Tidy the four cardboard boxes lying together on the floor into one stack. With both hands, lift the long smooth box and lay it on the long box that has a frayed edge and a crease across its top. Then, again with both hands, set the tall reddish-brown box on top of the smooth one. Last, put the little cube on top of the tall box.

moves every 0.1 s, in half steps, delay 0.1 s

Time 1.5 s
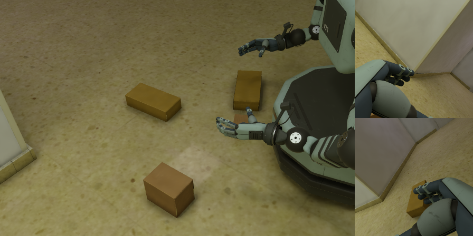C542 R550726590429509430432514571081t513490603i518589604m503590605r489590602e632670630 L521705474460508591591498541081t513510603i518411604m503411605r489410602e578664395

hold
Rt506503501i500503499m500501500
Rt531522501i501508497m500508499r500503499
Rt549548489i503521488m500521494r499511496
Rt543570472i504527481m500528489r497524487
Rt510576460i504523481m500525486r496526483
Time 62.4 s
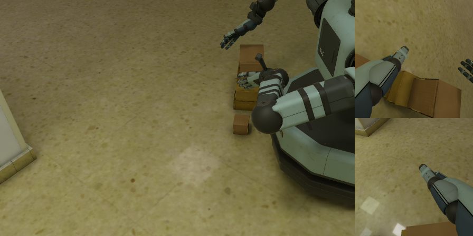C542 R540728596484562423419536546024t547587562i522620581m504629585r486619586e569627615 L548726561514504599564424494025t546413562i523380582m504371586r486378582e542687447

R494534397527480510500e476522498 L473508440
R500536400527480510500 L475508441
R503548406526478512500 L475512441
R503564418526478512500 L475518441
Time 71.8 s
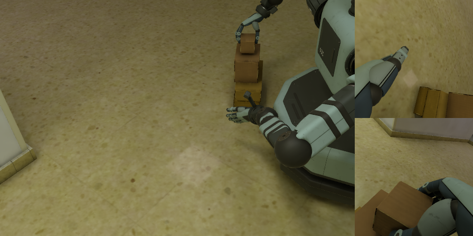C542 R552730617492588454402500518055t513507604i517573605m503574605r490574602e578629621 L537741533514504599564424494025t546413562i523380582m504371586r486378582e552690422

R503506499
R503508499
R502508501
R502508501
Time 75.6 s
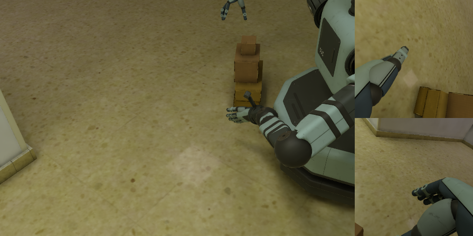C542 R541720650492588454402500518081t512491604i518584606m503588606r490588602e586634628 L537741533514504599564424494025t546413562i523380582m504371586r486378582e552690422

hold
hold
hold
hold
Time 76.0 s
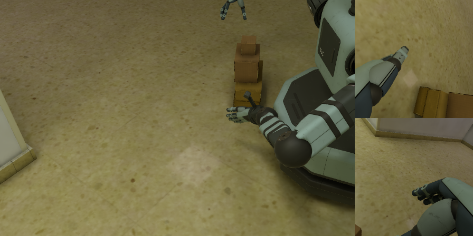C542 R541720650492588454402500518081t512491604i518584606m503588606r490588602e586634628 L537741533514504599564424494025t546413562i523380582m504371586r486378582e552690422

hold
hold
hold
hold
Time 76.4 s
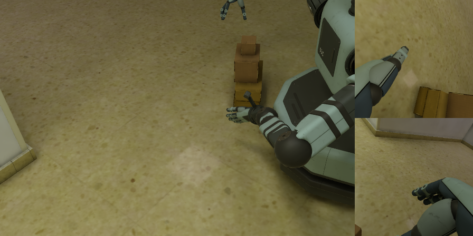C542 R541720650492588454402500518081t512491604i518584606m503588606r490588602e585634628 L537741533514504599564424494025t546413562i523380582m504371586r486378582e552690422

done
